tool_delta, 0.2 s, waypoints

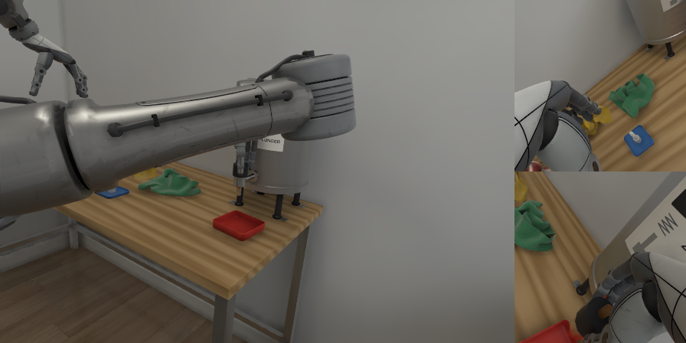R -22 247 847, 0 100 0, 4 0 100, 41, tips 14 23 134, 25 80 135, 6 79 135, -11 73 132. L -537 93 879, 0 100 0, -59 0 -81, 104, tips 9 10 133, 25 -112 135, 6 -113 135, -11 -113 131. Camera 1226, 3 29 96, 99 -10 0

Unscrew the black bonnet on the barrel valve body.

R501499501501500529503t500498500i500503500m500503500r500504500 L500500500500500500500
